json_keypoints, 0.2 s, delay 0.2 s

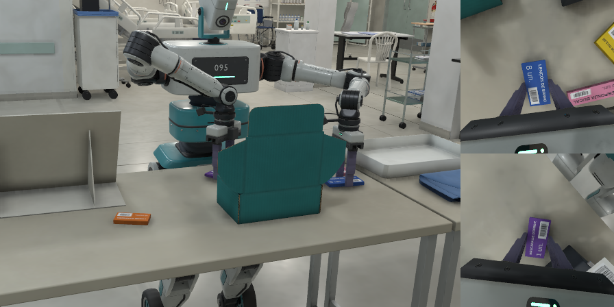R 319 -49 21, 0 0 -100, -56 83 0, 53. L 480 306 18, 2 0 -100, -99 12 -2, 57. Base. Camera 1892 -666 607, -89 36 -29, 37 93 3
{"right": {"points": [319.4, -49.3, 140.6, 339.4, -79.5, 20.5, 298.9, -18.8, 20.7]}, "left": {"points": [477.2, 305.8, 138.2, 441.3, 310.9, 17.5, 517.9, 301.5, 19.0]}, "base": [0.0, 0.0, 0.000]}

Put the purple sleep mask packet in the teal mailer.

{"right": {"points": [318.5, -49.1, 211.6, 336.4, -75.8, 91.5, 300.5, -22.2, 91.6]}, "left": {"points": [475.5, 305.4, 209.5, 444.2, 309.9, 88.8, 512.0, 301.6, 90.2]}, "base": [0.2, 0.0, 0.000]}
